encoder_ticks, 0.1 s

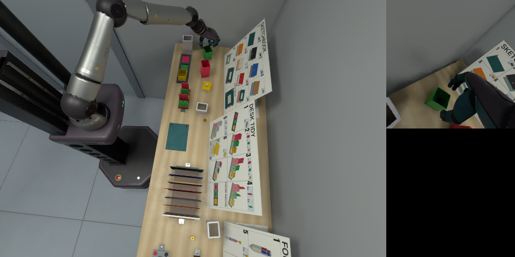R joints -62 61 -30 60 11 31 28, 570 500 100, 0 -1 -100, 95 32 0, 58, tips 15 10 125, 24 83 125, 6 83 125, -10 40 66, -21 40 59. Torso joints 672. Base. Camera 481 -316 881, 1 36 -93, 100 1 1
1337,2744,1704,2734,2169,2398,2369,58,15,10,125,24,83,125,6,83,125,-10,40,66,-21,40,59,672,0,0,2048

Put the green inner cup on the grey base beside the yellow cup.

1344,2764,1712,2718,2172,2385,2368,58,15,11,125,24,83,125,6,83,125,-10,40,65,-21,40,59,672,0,0,2048
